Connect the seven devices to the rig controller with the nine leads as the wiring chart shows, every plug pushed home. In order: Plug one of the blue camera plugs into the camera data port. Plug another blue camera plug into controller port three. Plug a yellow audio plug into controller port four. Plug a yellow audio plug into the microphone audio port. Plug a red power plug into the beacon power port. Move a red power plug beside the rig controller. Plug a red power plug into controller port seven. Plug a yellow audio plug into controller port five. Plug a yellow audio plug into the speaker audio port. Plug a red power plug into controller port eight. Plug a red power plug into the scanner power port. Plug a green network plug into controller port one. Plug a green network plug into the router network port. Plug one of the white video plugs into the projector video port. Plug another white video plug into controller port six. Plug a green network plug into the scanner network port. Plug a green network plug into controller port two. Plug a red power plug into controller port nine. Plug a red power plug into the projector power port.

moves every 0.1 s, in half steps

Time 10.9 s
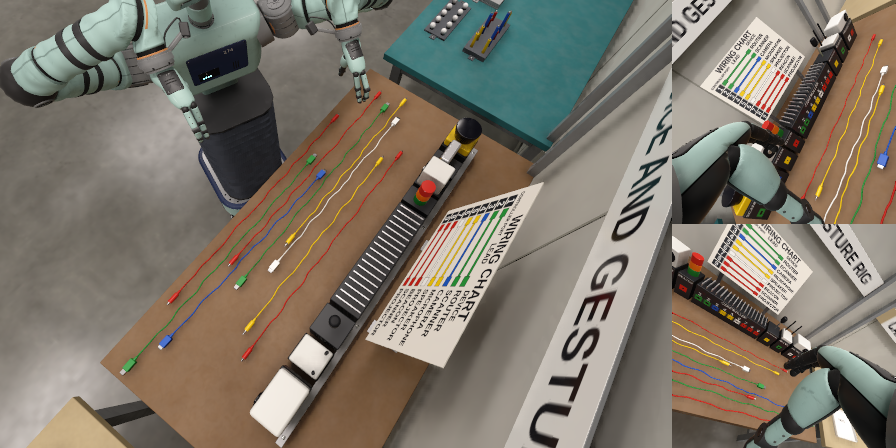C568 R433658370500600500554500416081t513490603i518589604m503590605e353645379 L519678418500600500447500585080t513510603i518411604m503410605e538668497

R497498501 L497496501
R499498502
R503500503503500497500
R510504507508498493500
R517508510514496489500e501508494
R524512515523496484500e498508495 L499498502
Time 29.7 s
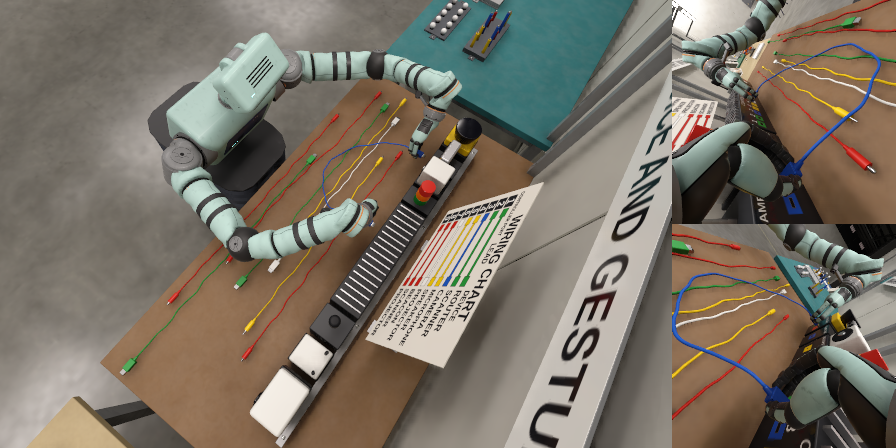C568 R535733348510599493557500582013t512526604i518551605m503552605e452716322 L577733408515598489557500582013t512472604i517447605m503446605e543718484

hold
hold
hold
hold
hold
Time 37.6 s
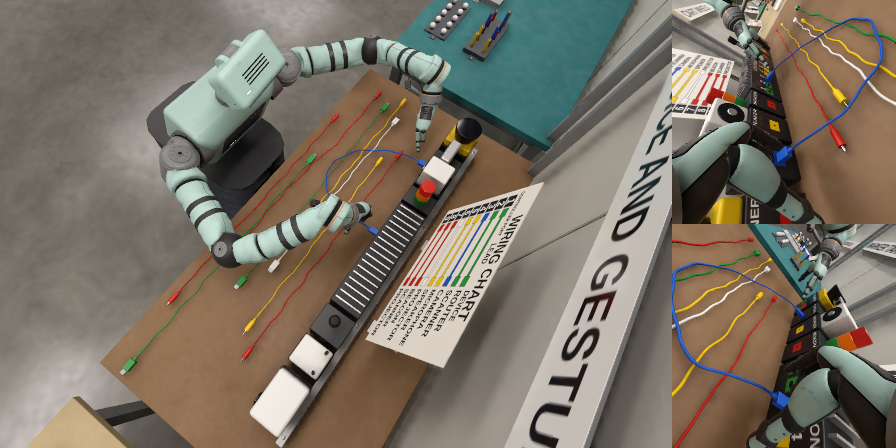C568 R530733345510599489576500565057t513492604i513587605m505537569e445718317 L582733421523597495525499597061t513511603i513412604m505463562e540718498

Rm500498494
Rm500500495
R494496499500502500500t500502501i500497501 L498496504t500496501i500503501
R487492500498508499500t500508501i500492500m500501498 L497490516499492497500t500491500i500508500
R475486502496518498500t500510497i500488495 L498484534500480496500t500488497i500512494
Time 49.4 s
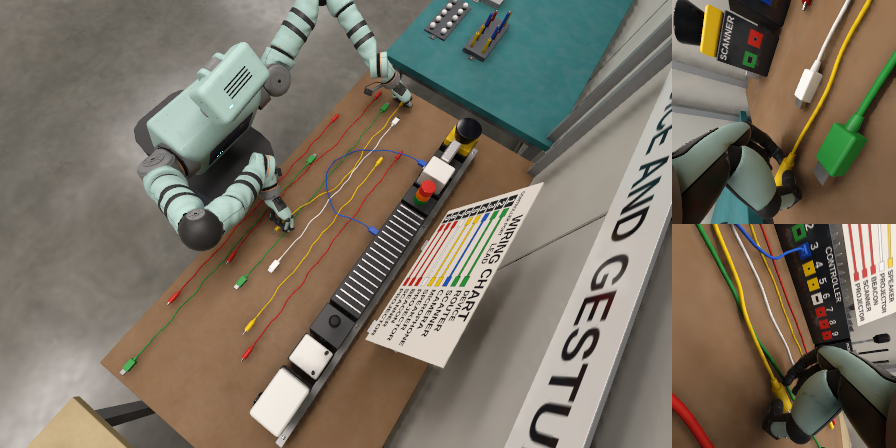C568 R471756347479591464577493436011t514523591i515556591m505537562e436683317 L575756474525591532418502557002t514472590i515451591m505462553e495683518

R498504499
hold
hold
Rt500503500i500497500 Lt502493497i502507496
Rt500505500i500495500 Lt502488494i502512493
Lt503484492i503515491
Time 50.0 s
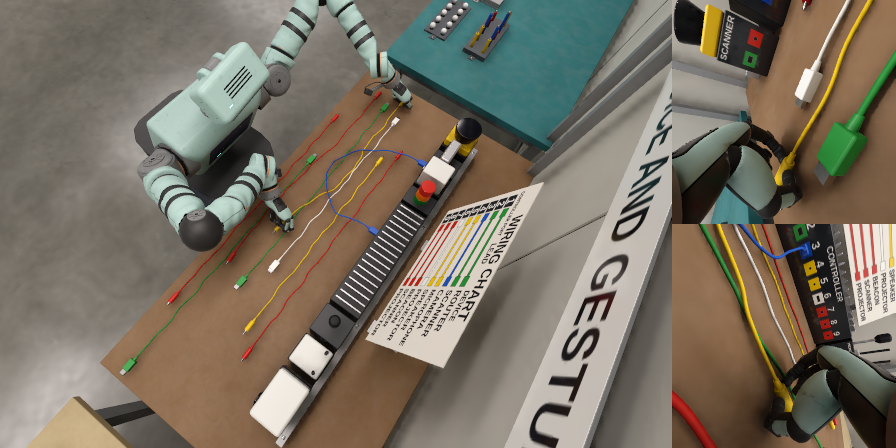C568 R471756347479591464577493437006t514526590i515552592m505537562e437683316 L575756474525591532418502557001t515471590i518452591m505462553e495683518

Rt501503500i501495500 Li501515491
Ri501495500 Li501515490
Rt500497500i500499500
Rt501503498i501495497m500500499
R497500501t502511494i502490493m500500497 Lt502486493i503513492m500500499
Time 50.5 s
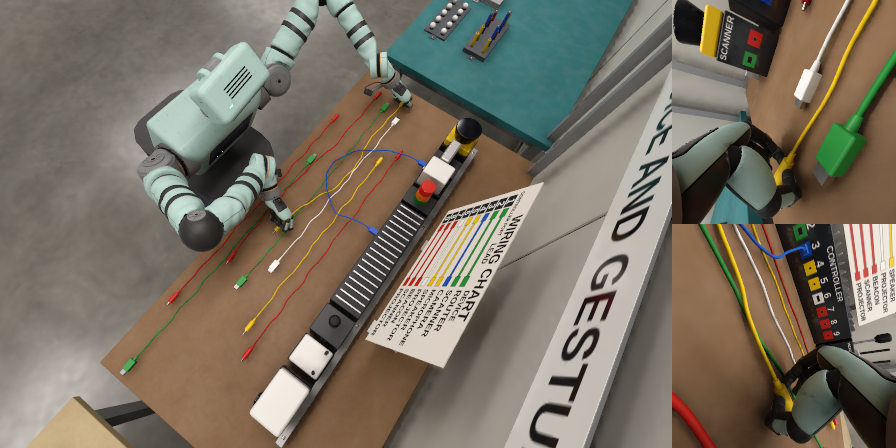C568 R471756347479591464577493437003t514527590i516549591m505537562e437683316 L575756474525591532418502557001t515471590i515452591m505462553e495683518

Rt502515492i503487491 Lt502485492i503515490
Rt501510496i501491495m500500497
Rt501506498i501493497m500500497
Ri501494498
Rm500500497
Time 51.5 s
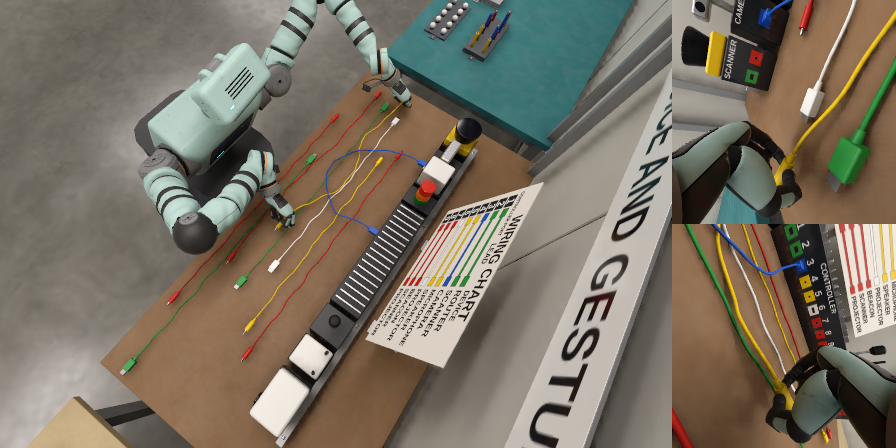C568 R473751348482591463582493443002t515528589i515549591m505537554e433682314 L573751471527591533423500564001t515471590i515452592m505462552e493681517

R509452467499470502500t501507497i502492496m500501499 L464448415513544501500t502493497i502508495e518516504
R511458452499464502500t501508497i502491495m500501499 L459454393514554502500t501490496i502510494
R512460446499462502500t501510496i502489494 L457458383516562503500t501489495i502511493
R512460444499462502500t501512495i501488493 L457460383518564504500t501487494i502513492
R512460444497462501500t502513493i502487491 L456460385518564504500t502485492i503514491
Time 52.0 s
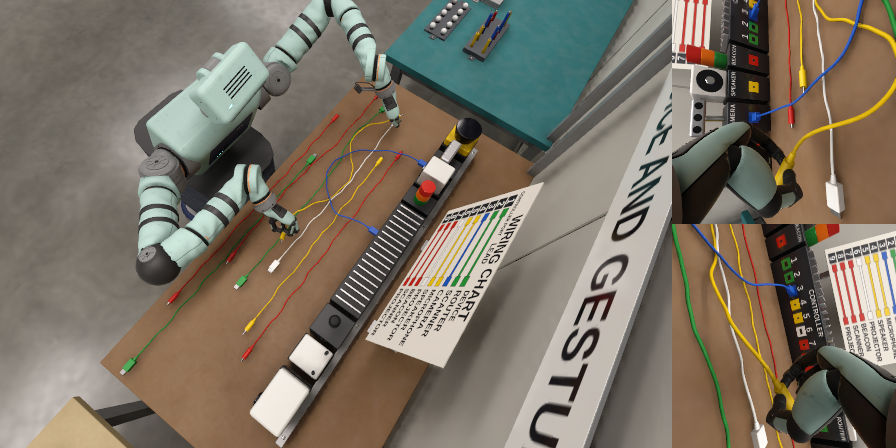C568 R477738334494591458597495476002t514529589i517548591m505538553e414693299 L562738439542586527470485594001t515471590i515452591m505462552e504691517

R511462443497462501500t502515492i502486490 L457464388516564503500t502484492i503515490e615634440
R511474443499462502500 L458474386516562503500e608610404
R511486443500462500500 L455484378517556501500
R511494441498460499500t503514493 L454492375513548500500
R511496441497460501500 L453496377511540501500
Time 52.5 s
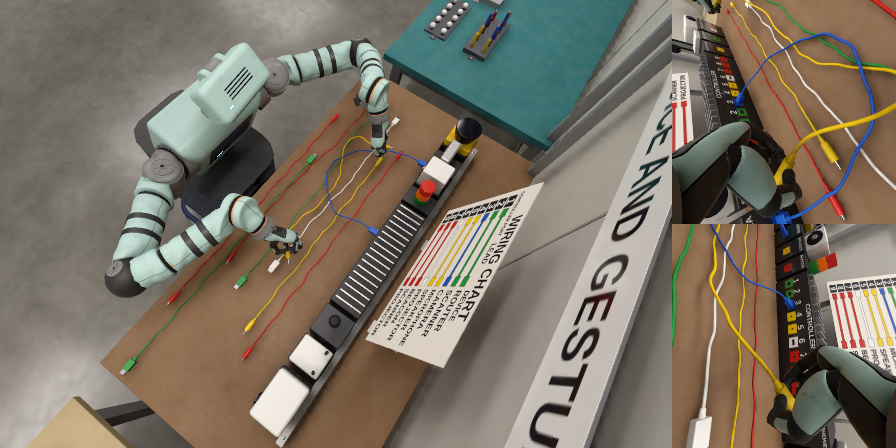C568 R482734318509590458599496512002t514529589i516548591m505538553e394701294 L551734406552584515522470593001t515471590i516452591m505462552e529715491

R511496443499462502500 L454496380508532502500
R513496442499462502500 L456496381506524501500
R513498442497462501500 L456498381503516499500
R513498442497460501500 L456498381500510500500
R513496442500460500500 L456498381500506500500
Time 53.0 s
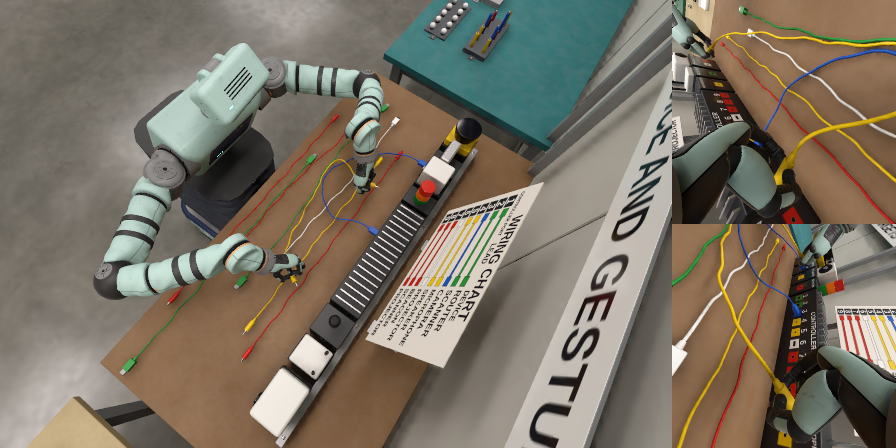C568 R486733301522590463588498547002t514529589i516548591m505538553e386705293 L539733372554584510539465586001t515471590i516452591m505462552e534716456

R513496442500462500500 L458498380500506500500e476506375
R512498444497462501500 L459500382499506502500
R515500448497462501500 L463504389497508501500
R518514456497464501500 L478520413500512500500
R520528465497466501500 L496536441503516499500
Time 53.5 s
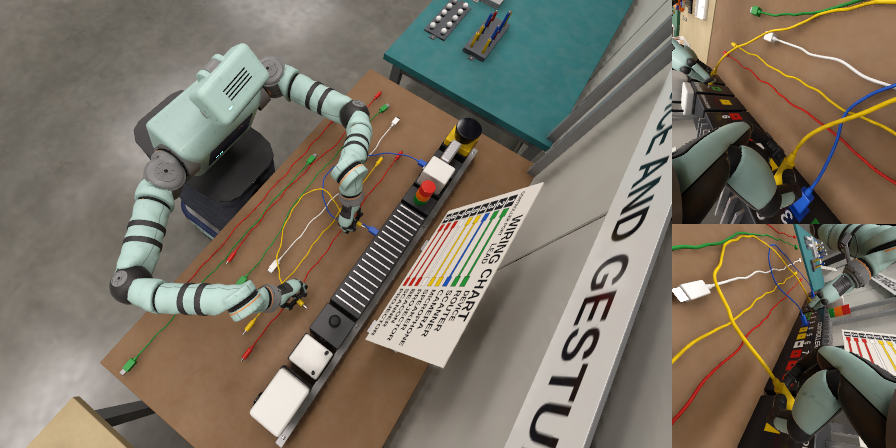C568 R491736287533591473566499575002t514529589i516548591m505538553e392711292 L529736343554584507547463580001t515471590i516452591m505462552e525716426

R520530481497474501500 L511538470500514500500
R515524491497482501500 L516534490500512500500
R507512499 L511520501
R499502502498498499500t503510495i502489493m500500499 Lt502489495i502512492
Rt502506498i501494497 Lt501494497i501508495
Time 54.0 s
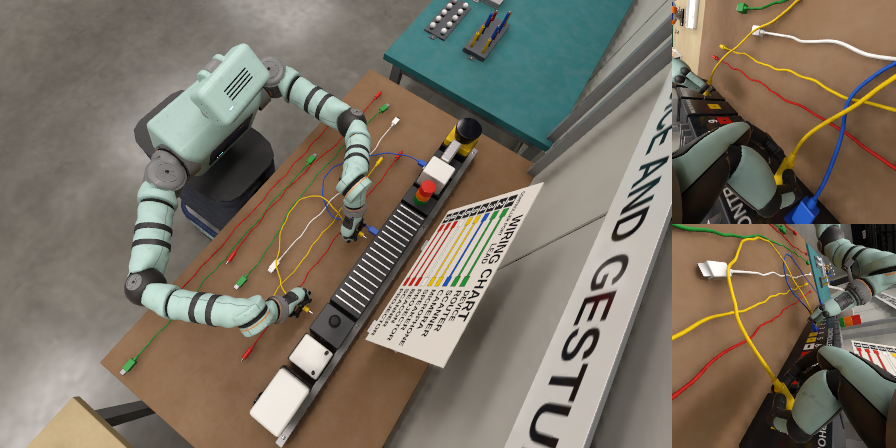C568 R494741284535590476557500582002t514529589i516548591m505538553e398715292 L532743340554584504553462576001t515471590i516452591m505462552e523720422

Rt502505498 Lt501494498
hold
L501498503
R500496504
R502494505
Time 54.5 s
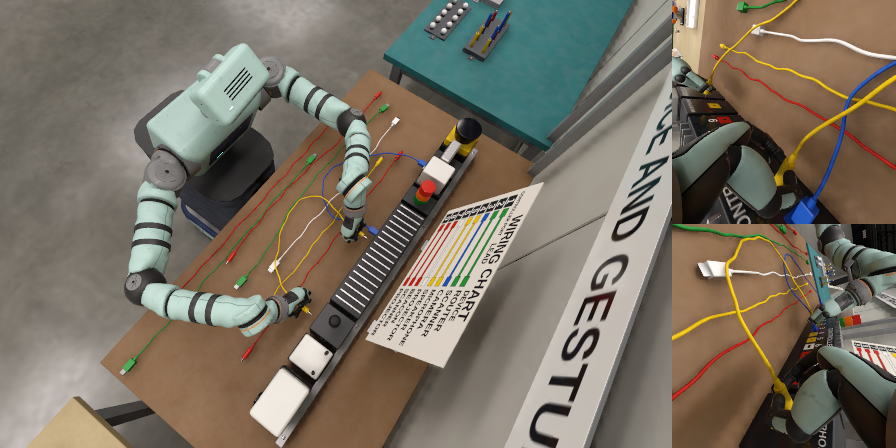C568 R494741284535590476557500582003t515528590i515548591m505538552e398715292 L532743340554584504552462576002t515472591i516452591m505462552e523720422

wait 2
R498496504
hold
R501500503501498503500 L499500502501500503500
R504510502502494505500 L503504497502496505500
R507516499504492506500 L507508494504494506500
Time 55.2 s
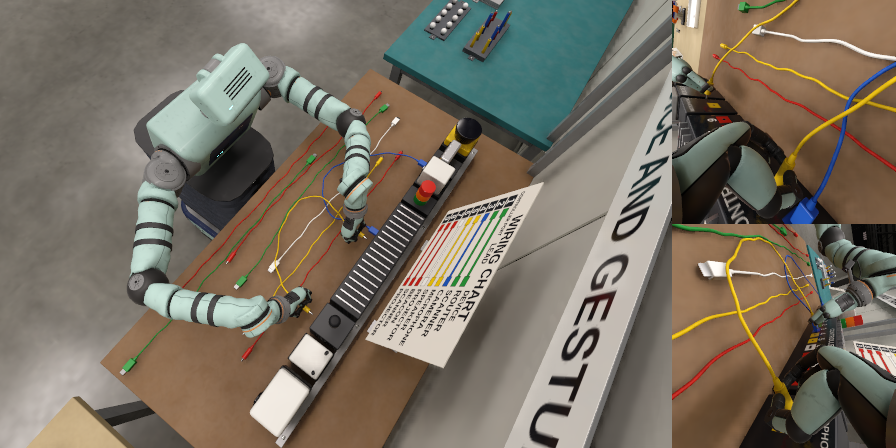C568 R495742285534591477555500583003t515528590i515548591m505538552e400716292 L532743339553585506552463577002t515472591i516452591m505462552e523720422

R508516497506492507500 L507510494504494506500
R506510501504494506500 L503506497503494503500
R503502503
L498496504500500500500
hold
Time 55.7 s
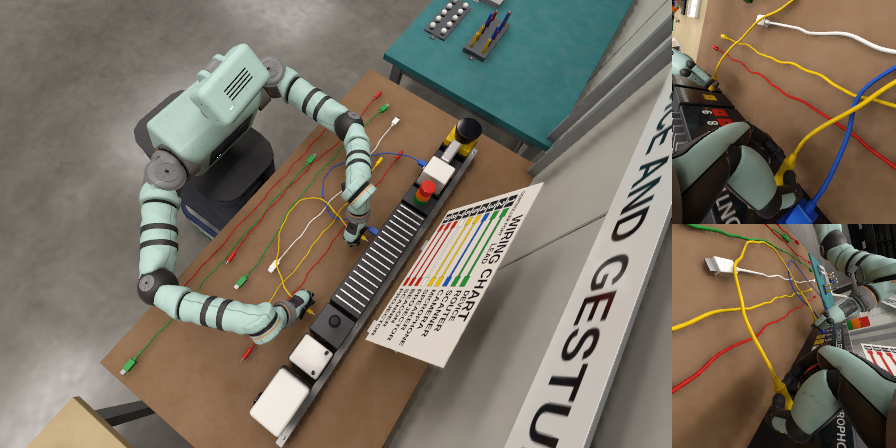C568 R496745284531593481552500586003t515528590i515548591m505538552e404717292 L533746338550586510551462578002t515472591i516452591m505462552e521720419

hold
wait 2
L500498504
hold
L500496504
Rt499506498i501493496
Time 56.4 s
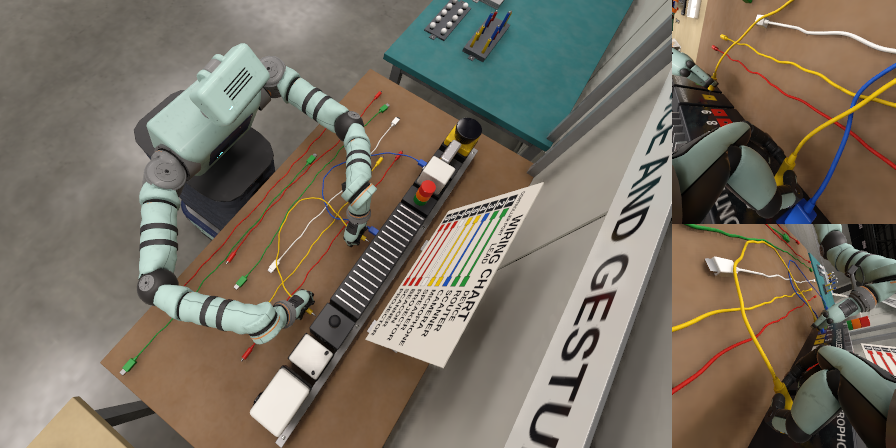C568 R496746284531593481552500585003t515528590i515548591m505538552e404717293 L534746338550586510551462577002t515472591i516452591m505462552e521720419

hold
hold
R499498502 L502498501501500503500
R502498501 L503500499503502503500
R504498500 L503500499501502503500
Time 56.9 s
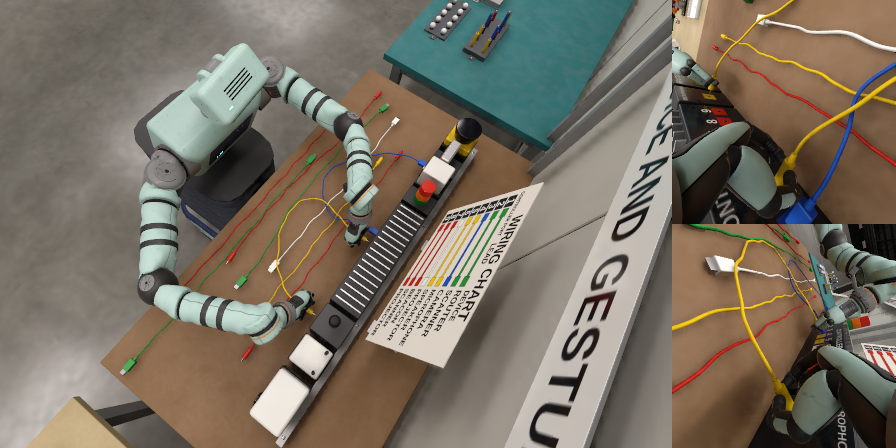C568 R496746284531593481552500585003t514528590i515548591m505538552e405718293 L534746338548587510552462577002t515472591i516452591m505462552e520720418

R504496500 L504498500
R504496500 L506498501
R504496500 L504496500
R504496500498500499500 L504496500t501492496i501507496
R504496502 L502496501
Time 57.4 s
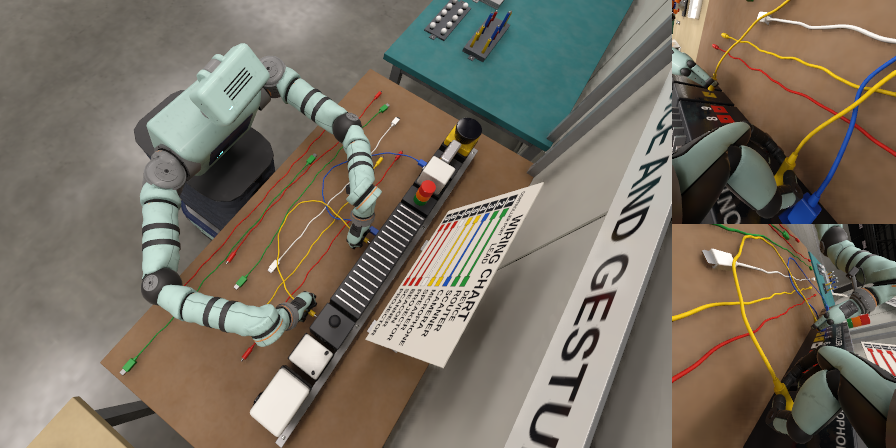C568 R498746283531593481552500585003t514528590i515548591m505538552e406718293 L536746337548587510552462577002t515472591i516452591m505462552e520720417

hold
Lt501491496i502509495
Lt501489495i502510494
Lt501490496i502509495
R500496500t501508496i502492495m500500501 L501496503t501491496i501508495
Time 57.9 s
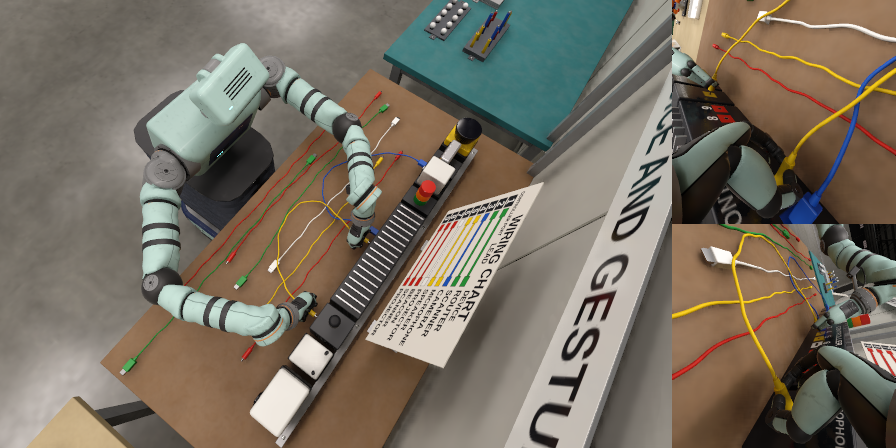C568 R498746283532593481552500585003t515528590i515548591m505538552e407718293 L536746336548587510552462577002t515472590i516452591m505462552e519720417

R503496499t501510495i502490494 L504496502t501489495i501510494
R506498496t501513493i503488492 L507496499t501487494i501512493
R509498495t501515492i503486490 L512496499t501485492i503514491
R510498493t502517491i504484489 L513498500t502483490i504516489
R508500493t502519489i504482486 L513498500t502481489i504518487
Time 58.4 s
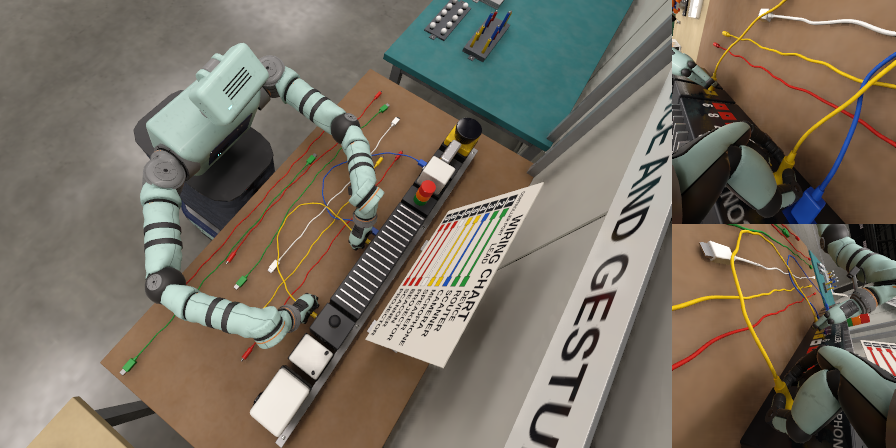C568 R499746282532593481552500586002t515529589i515548591m505538553e409718293 L537746336548587510552463577001t515471590i515451591m505462552e519719416

R509500491500500500500t502521488i505480485 L514496498t502480488i505520485
R511500490t502521487i505479484 L517498497t502478486i505522482
R515500491i505479483 L518500495
Ri505479483 Li505522482
R507498494 Li504522483
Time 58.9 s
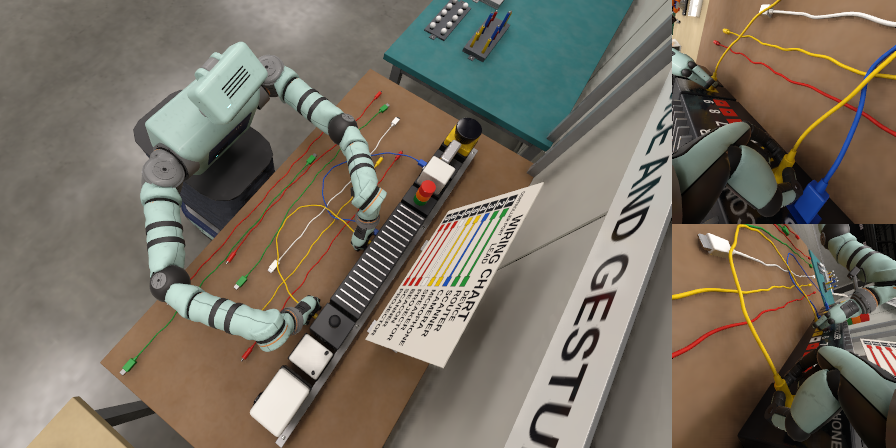C568 R501746280532593481551500586001t517530589i515548591m505538553e412719294 L539746335548587510553463576000t516470589i516451591m505462552e517718414

hold
hold
R502496501t500511494i502488493 L504498502t501488494i502513493
R499496506t500499500i500499500 L499498502t499500500i500501500
Ri499501500 Lt500501500i500499500
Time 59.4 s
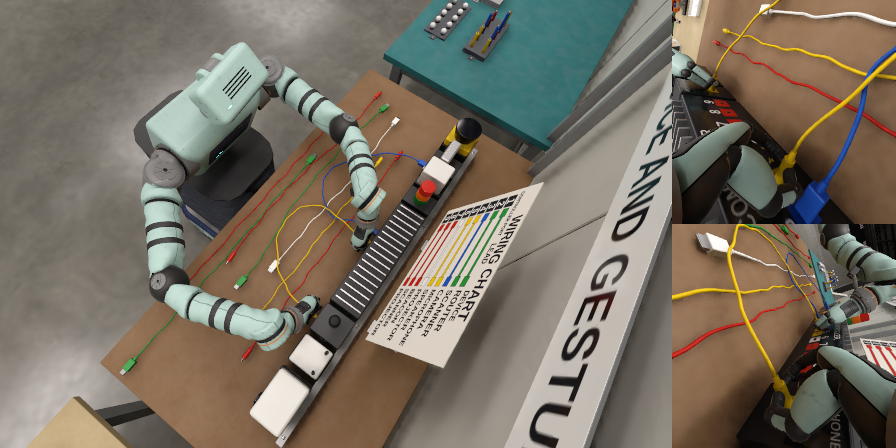C568 R501746281532593481552500586003t517528589i516549592m505538553e411718294 L539746335548587510552462577002t516472590i515451592m505462552e518718415

R498496504t500499500i499501500 L499498502t500501500i501498500
R492484507t500499500i500502500 L492488503500498500500t500501500i500498500
R486472511500504500500t500498500i500502500 L482474505500496500500t500502500i500498500
R474458513500510500500t499495500i499505499m500499503 L477460516498490499500t499504500i499495500m500501504
R463452509500516500500t498496501m500499506 L481452533495482498500m500501505
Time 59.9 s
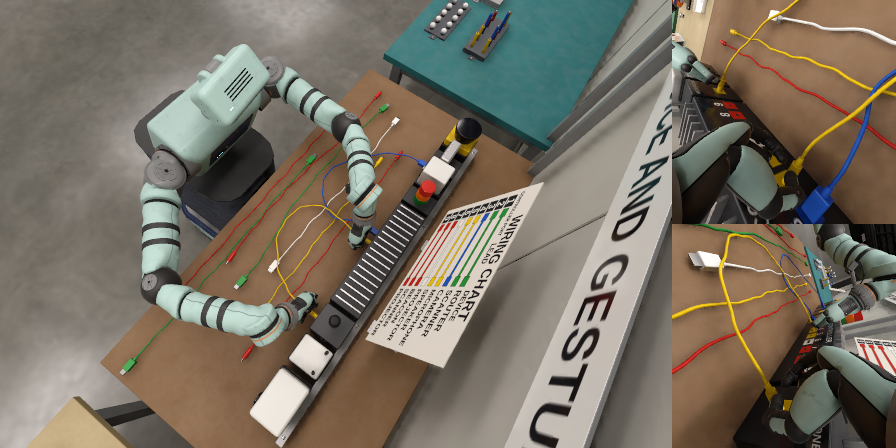C568 R498741282531593480555500584007t517526589i515553592m505537554e407716293 L536742335548587511549463579007t516474590i516447592m505463553e519716416

R452458498498528499500t498498501i499503500m500499506 L501458566490466498500t499502501m500500505
R444468483498540499500m500500505 L521470598486452496500m500500505
R443476476500548500500m500500504 L534478612485442495500m500500505
R444482472501550498500 L539482612483434494500t499500500
R450490470498548499500 L541490602482434496500m500500502
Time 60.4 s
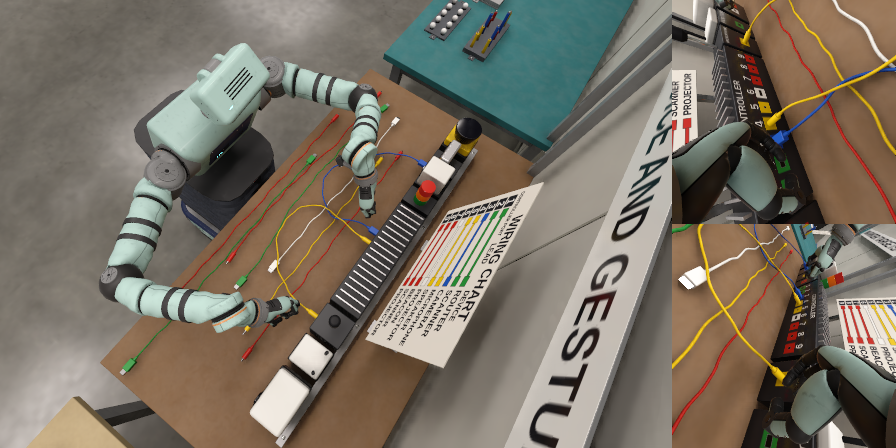C568 R482734276520592467585500553010t515524590i514556592m505536562e387709293 L542734363544587522500476597010t515476591i515444592m505463562e531714441

R457496469498548499500 L543496594484436497500
R461498469500550500500 L545498589485438495500
R463498470500550500500 L545498589487444494500
R463496470498550499500 L545498589488452497500
R463496470498550499500 L545500589490458498500
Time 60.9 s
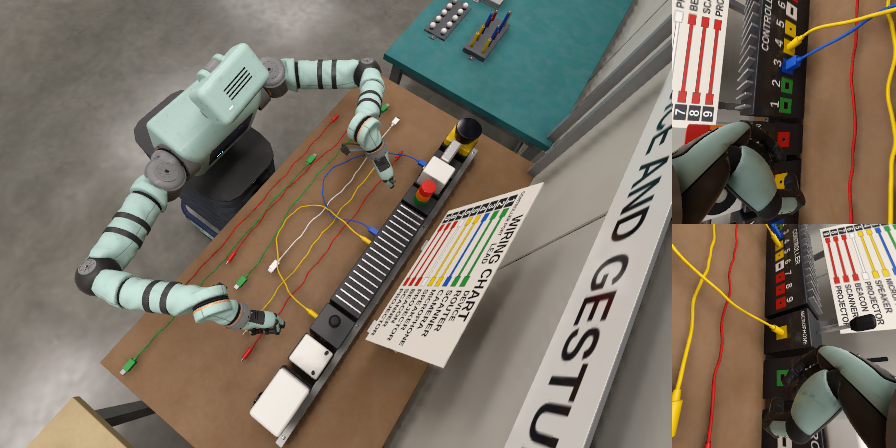C568 R471734266503592461600500508010t515524590i514556592m505536562e376704295 L554734387534589530451490586010t514477591i515444592m505463562e534711463

R463498470498550499500 L543502588493466497500
R463504470498550499500 L542504585493470497500
R466512473498548499500 L538512577493472497500
R469522477497544501500 L532522570495474498500
R471530478497542501500 L529530566495474498500
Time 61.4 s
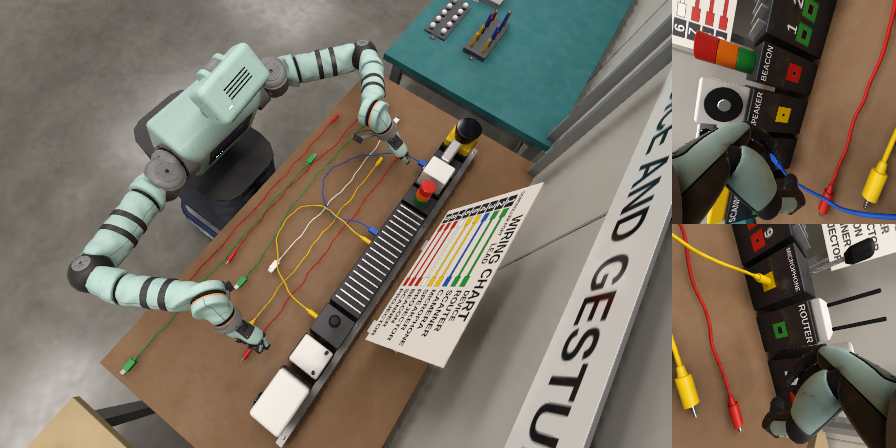C568 R462737259488592462595499468010t515524590i514556592m505536562e373703296 L564738406529590532430497572010t514477591i515444592m505463562e532711482

R472532480498542499500 L525532562493472497500
R476526485498534499500 L519526550495476498500
R483518490500524500500 L514518537496482498500
R489508495500512500500 L507508519498490499500
hold
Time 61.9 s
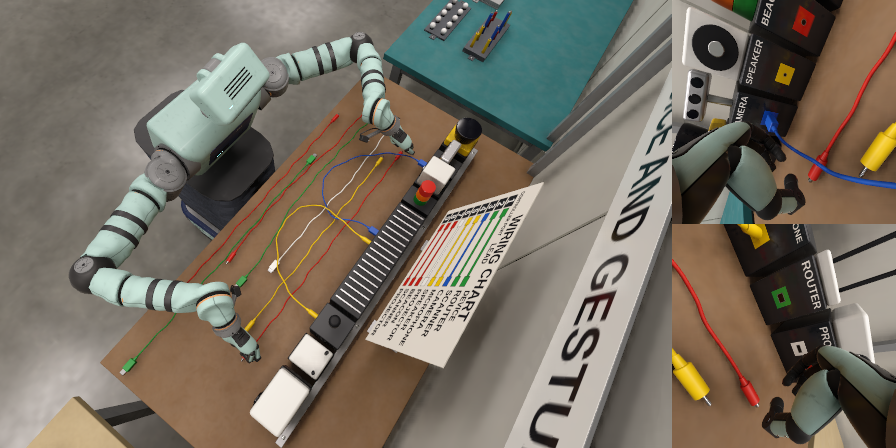C568 R456744255478591466583498444010t515524590i514556592m505536562e373704296 L569745418524591533418501557010t514477591i515444592m505463562e529711491

hold
hold
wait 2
R501510503 L502508510498498499500
R502524505500502500500e511506496 L506522516
R502534505e511506496 L508532517
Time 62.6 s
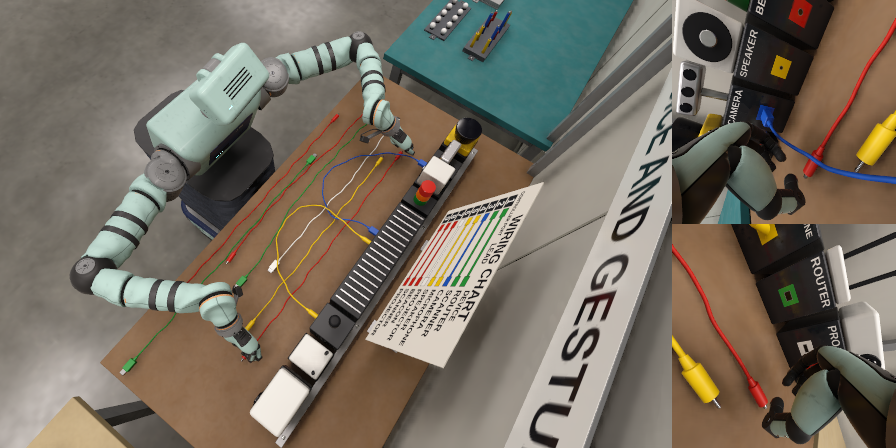C568 R457747255478591466582499443010t515524590i514556592m505536562e373705296 L570747419524591532417502556010t514477591i515444592m505463562e528712493

R502536505 L507536514
R501532503 L503532508
R499526502 L498524504
R499516502 L497514501
R499506502 L498508499i499500500
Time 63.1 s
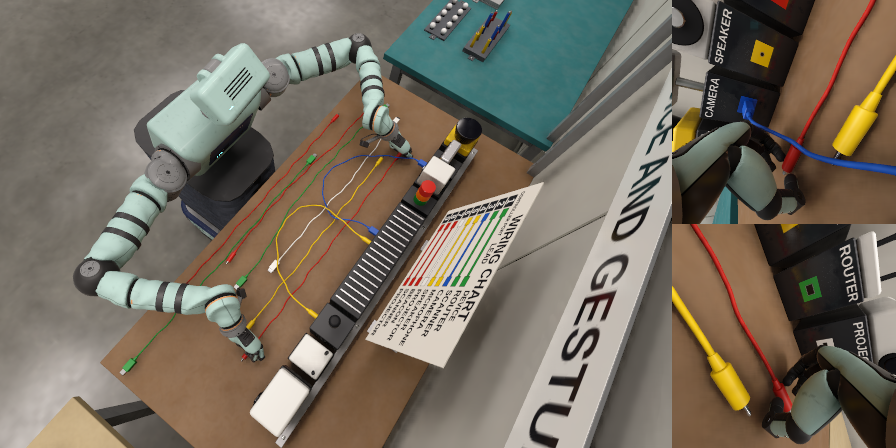C568 R457756256478591466582499443010t515524590i514556592m505536562e374706295 L571756421524591532418502557010t514477591i515444592m505463562e528715494

R497502501 L492502490
L485498480
L480498476
L480496476i500501499
L486496483
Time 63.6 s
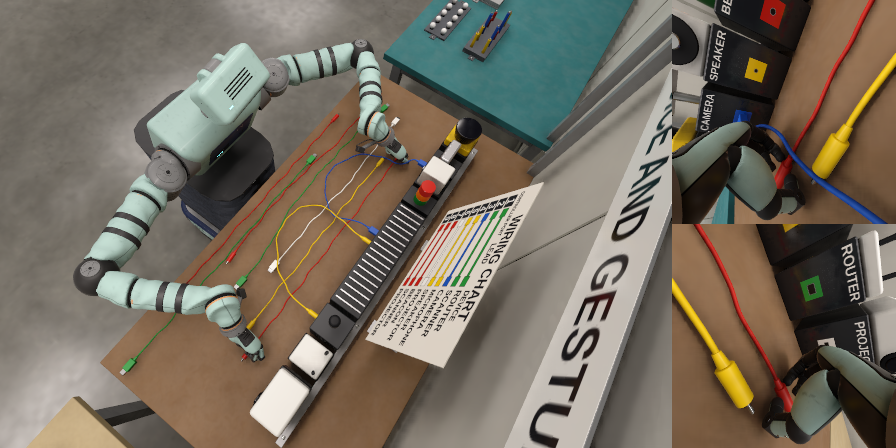C568 R457756256478591466582499443010t515524590i514556592m505536562e374706295 L567756415524592532417502556010t514477591i514445591m505463562e530717490

Rt499499501
L502498505
L505498513
L504498511
R499498502
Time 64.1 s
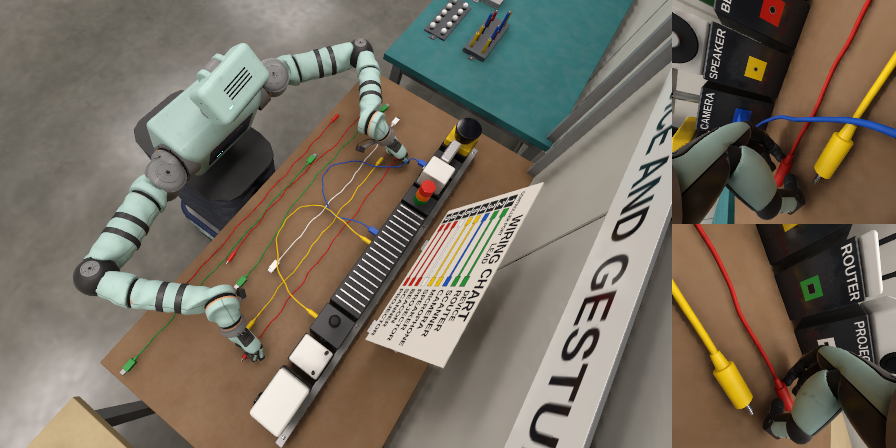C568 R457756256478591466582499443010t514523591i514556592m505536562e374706295 L568756416524592532418502557009t514476590i515445591m505463562e530716490

Lt500501500i499499500
hold
Li499499501
hold
Lt500501501
Rt501501500i500498500 Lt500499500i500501500
Rt501505500i501495500 Lt500495500i500505500
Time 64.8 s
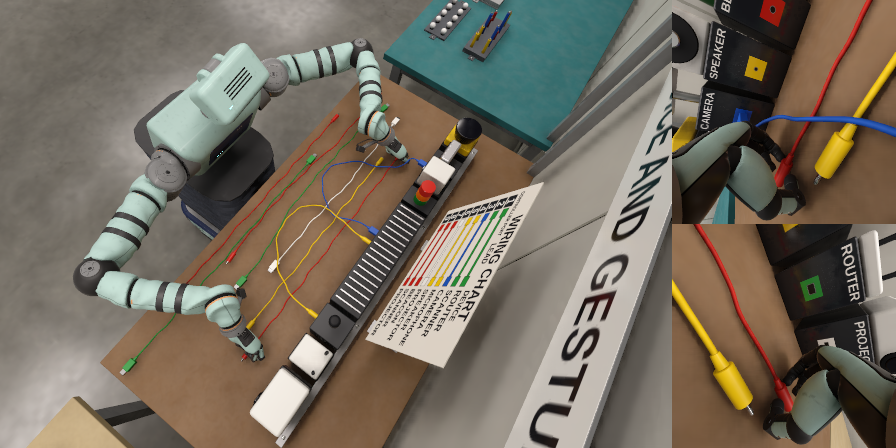C568 R457756256478591466582499443010t514523591i514555592m505536562e374707295 L568756416524591532418502557010t514477590i514444592m505463562e530716490

hold
Ri501495500 Li500505500
Ri500495500 Li500505500
Rt500498499i500499499 Lt500501500i500501500
Rt501505497i501494497m500500499 Lt501497498i501505497
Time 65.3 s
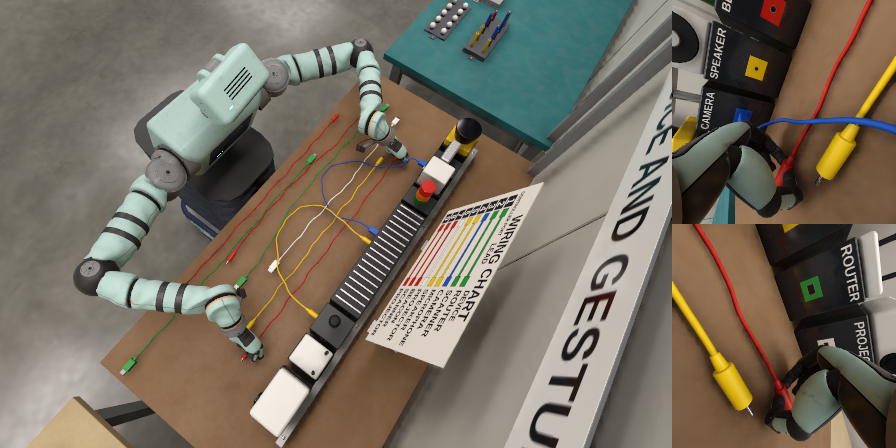C568 R457756256478591466582499443004t515527591i515550592m505536562e374707295 L568756416524591532418502557004t514473591i515450592m505463562e530716490

Rt501511494i502489493m500500497 Lt501490495i502511494m500500498
Lt502484491i503516490m500500497
Rt501507497i502493497m500500497 Lt502488494i503512493
Rt501506498i501494498m500500497 Lt501492497i502508496m500500497
Lt501494498i502507497
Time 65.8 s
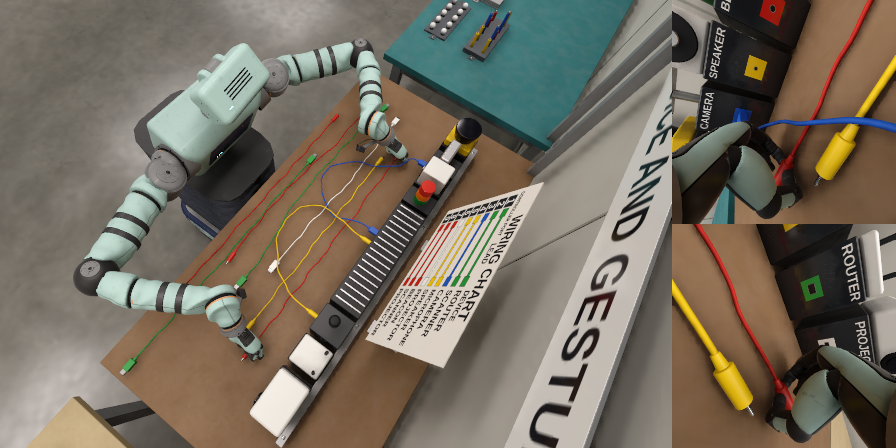C568 R457756256478591466582499443002t515528589i516549591m506537558e374706295 L568756416524592532418502557001t515472589i515452591m505463559e530716491

Rm500500497 Lm500500497
Lt501493497
Lt501491496i500509495m500500497
Ri501493497m500500498 Lt501490495i500511494
R498498499 L499498502m500500498
